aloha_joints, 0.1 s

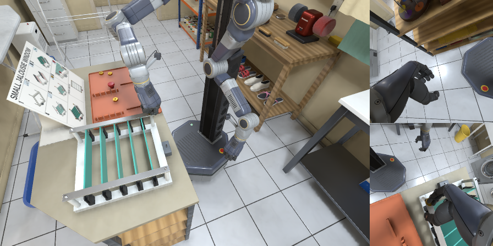R joints -1 68 -78 70 70 -86 -34, 441 59 1000, 10 -46 -88, -18 87 -47, 25, tips 15 25 125, 23 65 124, 6 66 124, -10 40 66, -21 39 60. L joints 87 -20 -9 85 10 -63 -82, 150 349 705, -42 0 -91, -91 0 42, 38, tips 15 -20 124, 21 -73 125, 4 -74 125, -12 -74 122, -28 -76 110. Torso joints 704. Base. Camera 693 568 1547, -43 -48 -77, -75 66 1
[1.514, -0.344, -0.161, 1.479, 0.171, -1.103, -1.437, 0.40, 0.015, -0.020, 0.124, 0.021, -0.073, 0.125, 0.004, -0.074, 0.125, -0.012, -0.074, 0.122, -0.028, -0.076, 0.110, -0.011, 1.194, -1.357, 1.230, 1.226, -1.496, -0.595, 0.26, 0.015, 0.025, 0.125, 0.023, 0.065, 0.124, 0.006, 0.066, 0.124, -0.010, 0.040, 0.066, -0.021, 0.039, 0.060, 0.704, 0.000, 0.000, 0.000]

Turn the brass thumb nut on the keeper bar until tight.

[1.514, -0.344, -0.162, 1.480, 0.169, -1.104, -1.435, 0.40, 0.015, -0.020, 0.124, 0.021, -0.074, 0.126, 0.004, -0.074, 0.125, -0.012, -0.074, 0.122, -0.028, -0.076, 0.110, 0.015, 1.150, -1.345, 1.281, 1.113, -1.498, -0.086, 0.38, 0.015, 0.025, 0.125, 0.025, 0.079, 0.127, 0.007, 0.074, 0.128, -0.010, 0.040, 0.066, -0.021, 0.039, 0.060, 0.704, 0.000, 0.000, 0.000]
